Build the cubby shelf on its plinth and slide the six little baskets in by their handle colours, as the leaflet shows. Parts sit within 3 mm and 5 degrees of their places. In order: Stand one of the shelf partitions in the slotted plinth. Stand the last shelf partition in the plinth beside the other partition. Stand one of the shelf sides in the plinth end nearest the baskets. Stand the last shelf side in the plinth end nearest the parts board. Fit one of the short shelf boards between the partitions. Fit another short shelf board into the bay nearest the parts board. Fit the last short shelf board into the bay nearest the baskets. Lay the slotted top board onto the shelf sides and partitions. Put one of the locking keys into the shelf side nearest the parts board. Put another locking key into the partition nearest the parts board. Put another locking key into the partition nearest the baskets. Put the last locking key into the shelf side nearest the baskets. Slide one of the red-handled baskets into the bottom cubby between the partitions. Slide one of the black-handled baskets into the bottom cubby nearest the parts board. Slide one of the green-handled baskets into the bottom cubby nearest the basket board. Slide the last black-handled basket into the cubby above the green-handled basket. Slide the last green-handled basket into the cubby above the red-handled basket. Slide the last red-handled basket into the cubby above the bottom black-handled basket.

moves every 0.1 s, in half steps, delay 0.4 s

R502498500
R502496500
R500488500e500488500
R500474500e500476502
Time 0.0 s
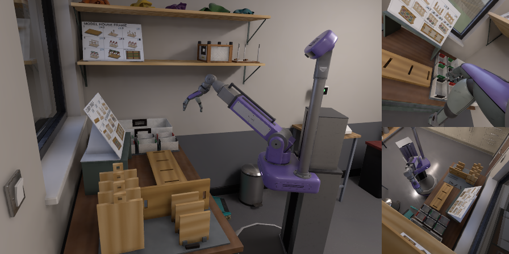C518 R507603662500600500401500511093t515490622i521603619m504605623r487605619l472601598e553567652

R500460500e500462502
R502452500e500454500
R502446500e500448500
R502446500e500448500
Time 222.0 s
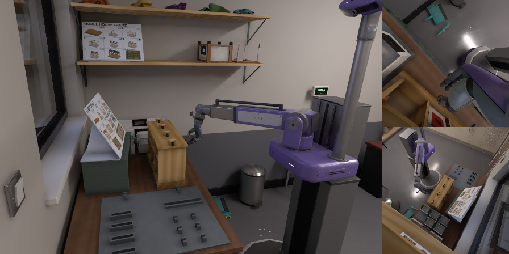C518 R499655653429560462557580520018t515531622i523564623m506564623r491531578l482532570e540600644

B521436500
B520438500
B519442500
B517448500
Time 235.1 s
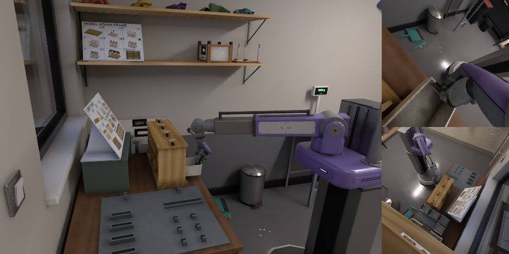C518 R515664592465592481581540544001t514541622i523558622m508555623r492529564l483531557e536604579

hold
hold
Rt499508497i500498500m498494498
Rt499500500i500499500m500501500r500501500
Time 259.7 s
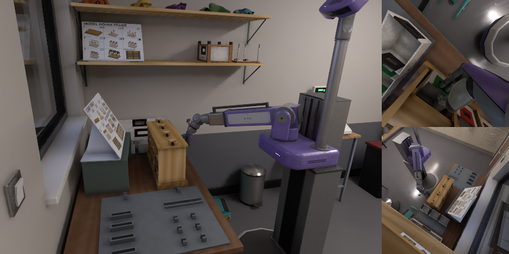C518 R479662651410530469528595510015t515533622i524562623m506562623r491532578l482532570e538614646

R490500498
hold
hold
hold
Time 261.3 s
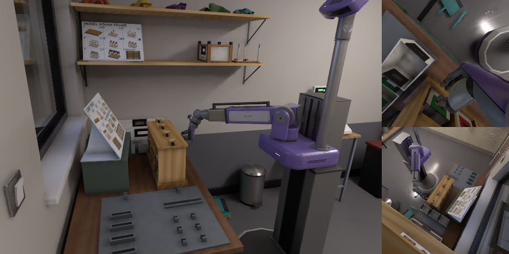C518 R485660667416545470542589515018t515531622i524564623m506564623r491532578l482532570e538610657

R484490556514502460500
R484492556514502460500
R485496552514502462500
R486498546513502464500
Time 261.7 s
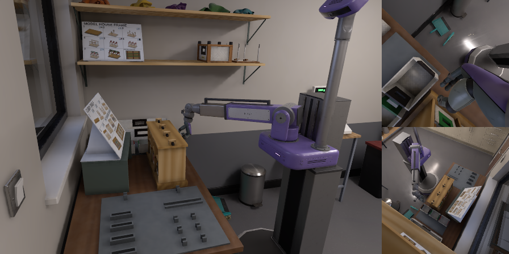C518 R484659679431568475564574523018t515531622i524564623m506564623r491532578l482532570e524602665

R489504534509502471500
R492510525507502479500
R495508511505502489500
hold
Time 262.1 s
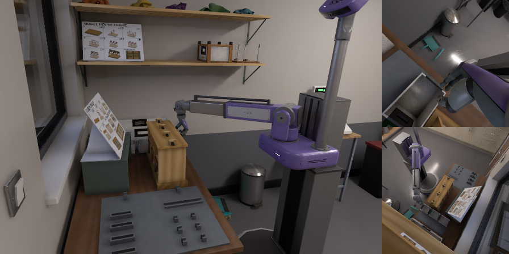C518 R481659690451586483581552528018t515531622i524564623m506564623r491532578l482532570e507599672

hold
R502498499
hold
R502510499
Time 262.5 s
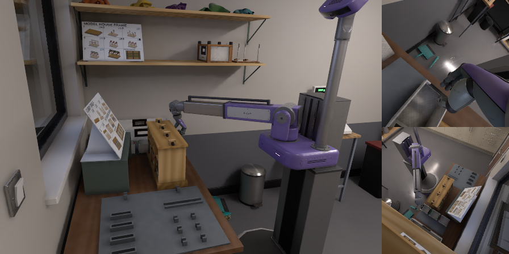C518 R480660695462592488587540529018t515531622i524564623m506564623r491532578l482532570e497601675

R502530499
R500542498t500504500i500499500m500497500
R500540500t500506500i500498500m500495500
R500528498
R502514499t500504500i500497500m500495500
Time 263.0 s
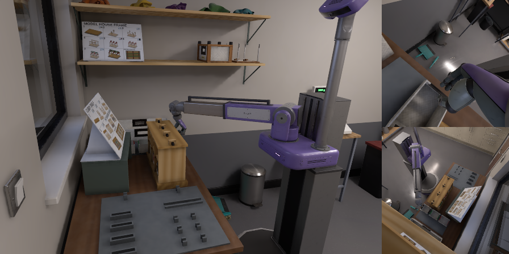C518 R480662695462592488587539529018t515531622i524564623m506564623r491532578l482532570e496602675

Rt500504500m500495500
Rt500504500i500497500m500495500
Rt500504500i500497499m500495500
Rt500499500i500495499m500500499
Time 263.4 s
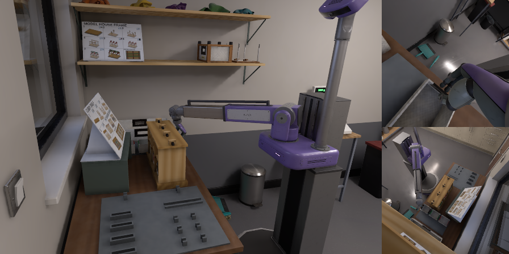C518 R480670695462592488587540529010t515536622i524562623m506559623r491532578l482532570e496609675

Ri500498499m500501499
Ri500501500
Ri500499500
Ri500495499
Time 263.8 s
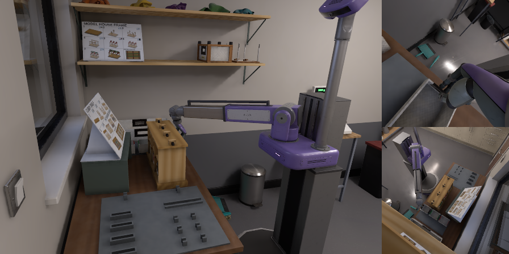C518 R480670695462592488587540529004t515538623i524558622m506555624r491532578l482532570e496609675

hold
Rt501505499i499499500m500499500
Rt502513495i498498499m499496498r500499497l501500498
Rt502519492i498494498m499493497r500499496l501499496
Rt502518492i498491497m499492496r500499496
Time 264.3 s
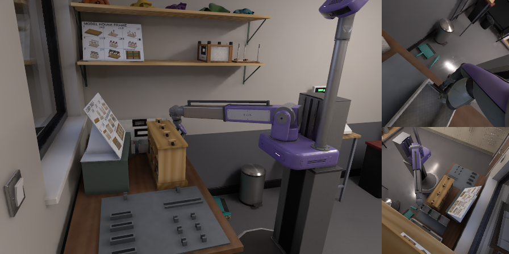C518 R480670695462592488587540529005t515536622i524555621m506557623r491532578l482532570e496609675

R502494499t502516493r500499496l501499496
R509476498r500499496l502500496
R521456497r500499496
R549444494500502500500r500499496l501500496
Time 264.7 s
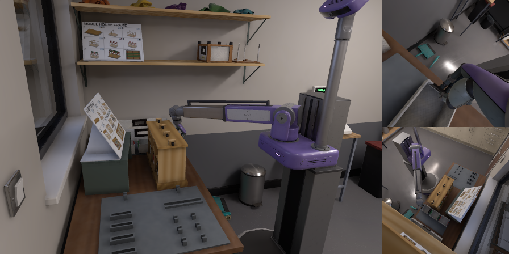C518 R480670695462592488587539529001t515540621i523555621m506556622r491531576l483532567e496609675

R577442489
R588442479500504500500r500499496l500499496
R587442468r500499496l500500497
R567442449500500500500
